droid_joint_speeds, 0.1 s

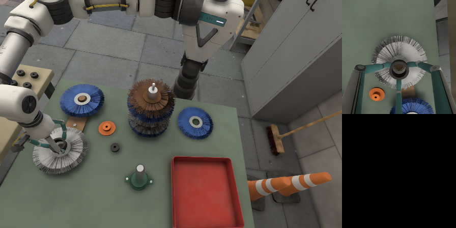R joints 96 60 -101 68 -86 80 -47, 612 -443 80, 0 0 -100, -57 -82 0, 49, tips 0 -31 199, 27 16 199, -26 15 200. Torso joints 289. Base. Camera 785 -73 782, -54 3 -84, -22 96 17

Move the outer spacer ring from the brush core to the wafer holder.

[-0.08, -0.04, 0.00, -0.06, 0.00, -0.08, -0.01, 0.81, 0.000, 0.000, 0.000, 0.000, 0.000, 0.000, 0.000, 0.000, 0.000, 0.000, 0.000, 0.000, 0.00]
